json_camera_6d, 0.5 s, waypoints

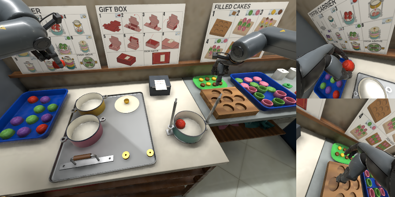R 345 -108 639, 0 73 69, 24 -67 71, 76, tips 17 0 124, 28 93 125, 6 93 124, -13 40 67. L -380 -150 525, 14 61 78, 78 42 -46, 23, tips 17 -18 123, 26 -73 125, 6 -44 68, -13 -41 61. Base. Head -7 43. Camera 512, 0 -73 -69
{"right": {"position": [0.345, -0.108, 0.639], "rotation": [-0.972, -0.159, 0.175, 0.236, -0.667, 0.706], "gripper": 0.076, "thumb": [0.017, 0.000, 0.124], "index": [0.028, 0.093, 0.125], "middle": [0.006, 0.093, 0.124], "ring": [-0.013, 0.040, 0.067]}, "left": {"position": [-0.380, -0.150, 0.525], "rotation": [0.612, -0.674, 0.414, 0.778, 0.422, -0.464], "gripper": 0.023, "thumb": [0.017, -0.018, 0.123], "index": [0.026, -0.073, 0.125], "middle": [0.006, -0.044, 0.068], "ring": [-0.013, -0.041, 0.061]}, "base": [0.000, 0.000, 0.000], "head": [-0.122, 0.759]}

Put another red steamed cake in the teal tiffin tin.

{"right": {"position": [0.345, -0.108, 0.639], "rotation": [-0.972, -0.159, 0.175, 0.236, -0.668, 0.706], "gripper": 0.076, "thumb": [0.016, 0.001, 0.124], "index": [0.028, 0.093, 0.125], "middle": [0.006, 0.093, 0.125], "ring": [-0.013, 0.040, 0.067]}, "left": {"position": [-0.188, -0.109, 0.483], "rotation": [0.861, -0.469, 0.196, 0.472, 0.594, -0.652], "gripper": 0.009, "thumb": [0.018, -0.022, 0.123], "index": [0.026, -0.069, 0.124], "middle": [0.006, -0.044, 0.068], "ring": [-0.013, -0.041, 0.061]}, "base": [0.000, 0.000, 0.000], "head": [-0.121, 0.759]}
